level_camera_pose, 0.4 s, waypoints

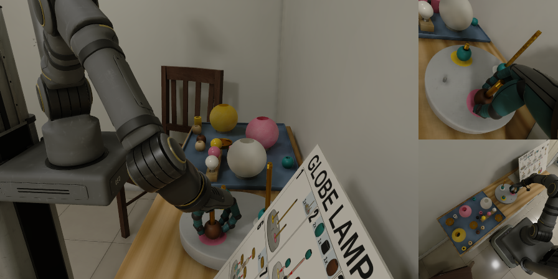R -3 361 465, -10 97 22, 91 1 41, 31, tips 12 17 104, 18 60 105, 3 60 106. Base. Camera 410, -1 38 93, 100 3 0
R499590366490597522591501541031t500500500i500500500m500500500 B500500500

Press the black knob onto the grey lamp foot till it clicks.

R500584366490597522591501541044t500494500i500508500m500508499
